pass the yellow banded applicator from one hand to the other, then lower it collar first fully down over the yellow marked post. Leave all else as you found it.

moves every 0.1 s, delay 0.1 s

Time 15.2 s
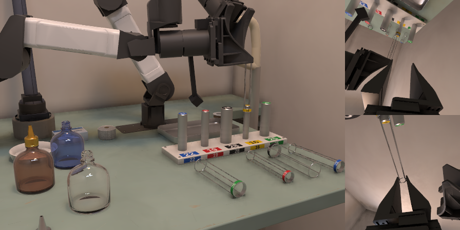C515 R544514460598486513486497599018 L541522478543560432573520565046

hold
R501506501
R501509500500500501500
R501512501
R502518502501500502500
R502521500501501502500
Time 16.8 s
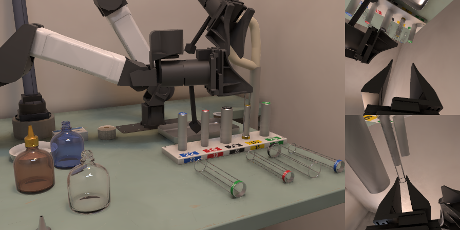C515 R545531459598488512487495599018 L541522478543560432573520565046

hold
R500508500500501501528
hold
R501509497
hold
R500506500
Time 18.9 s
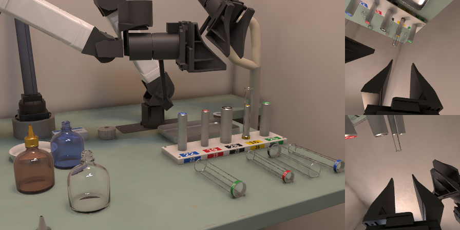C515 R528518457599490512487495599046 L541522478543560432573520565046

hold
hold
hold
hold
hold
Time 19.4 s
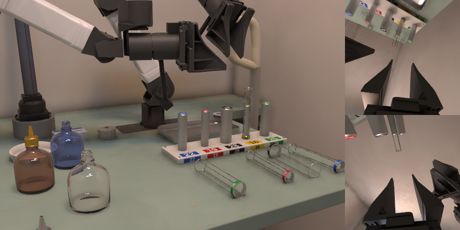C515 R528518457599490512487495599046 L541522478543560432573520565046

done
